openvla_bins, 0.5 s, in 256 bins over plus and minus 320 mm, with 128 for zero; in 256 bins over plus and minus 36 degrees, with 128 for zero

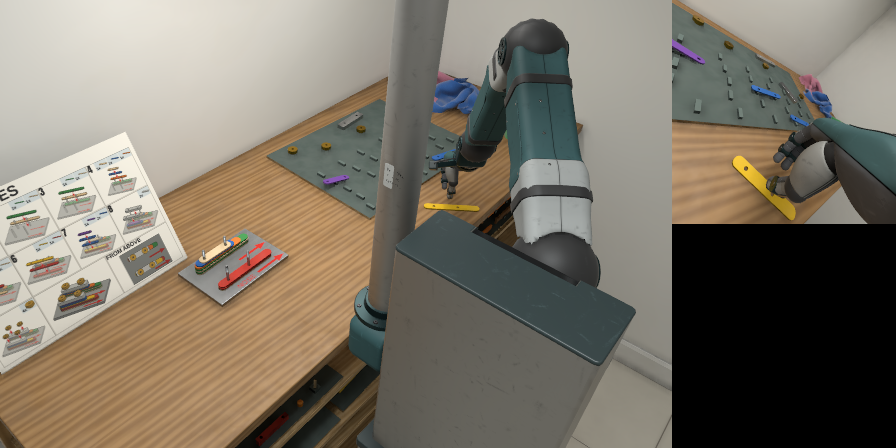R 278 -86 1472, -1 75 66, 1 -66 75, 20, tips 15 30 124, 24 64 126, 7 64 126. Base. Camera 924, 3 -77 -64

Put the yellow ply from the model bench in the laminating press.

128 138 136 128 128 128 52 128 128 128 128 128 128 128 128 128 128 128 128
